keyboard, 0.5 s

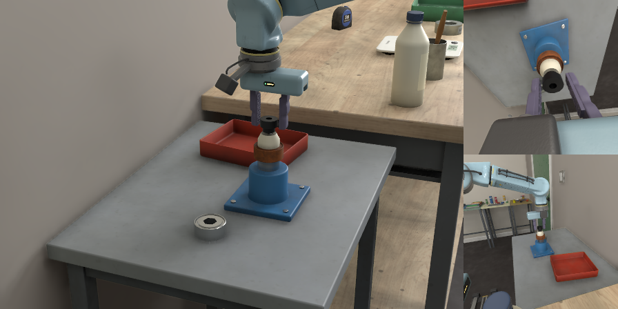R 41 401 1056, 0 100 1, 92 1 -39, 37. Camera 555, 0 41 91, 100 1 0

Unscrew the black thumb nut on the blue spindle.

> d14 r1 w9 e58 j1
